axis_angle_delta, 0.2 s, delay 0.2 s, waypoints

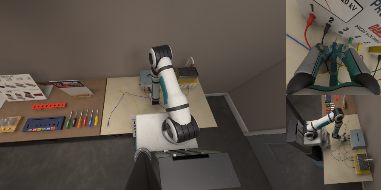R 487 36 860, 65 -8 -75, -36 -91 -22, 6, tips 0 -11 145, 11 -4 145, 6 8 145, -6 10 147, -12 -6 146. Base. Camera 6 183 1792, 45 -3 -89, -7 -100 0

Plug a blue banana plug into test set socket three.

position: 2.1 -0.9 -0.8; rotation: -0.06 -0.28 -0.96 1.6; gripper: 0.0; thumb: 0.0 0.3 -0.2; index: -0.5 0.2 -0.3; middle: -0.4 -0.5 -0.3; ring: 0.4 -0.7 -0.4; little: 0.6 0.4 -0.3
base: 0.0 0.0 0.0
